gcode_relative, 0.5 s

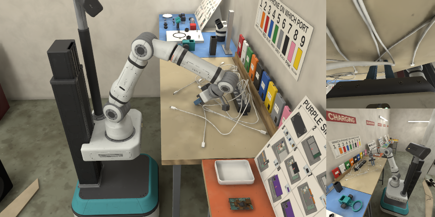R 460 -82 16, -43 50 -75, -76 -65 0, 19. Base. Camera 280 -1175 772, 1 81 -59, 100 -2 -1

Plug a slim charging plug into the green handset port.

G91 G1 X0.1 Y0.0 Z2.3 A0.0 B0.0 C0.0 S0.0
